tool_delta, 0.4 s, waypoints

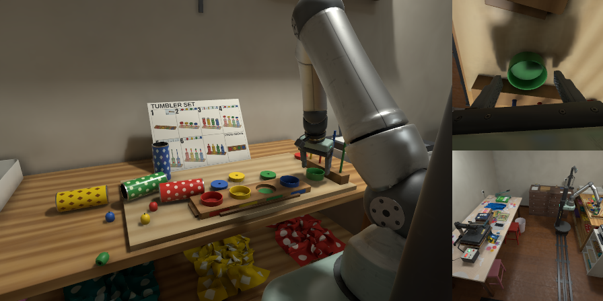R 335 360 858, 19 97 18, -68 -1 73, 81. Base. Camera 419, 0 33 95, 100 -1 0

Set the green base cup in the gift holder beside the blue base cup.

R503500513500500500500
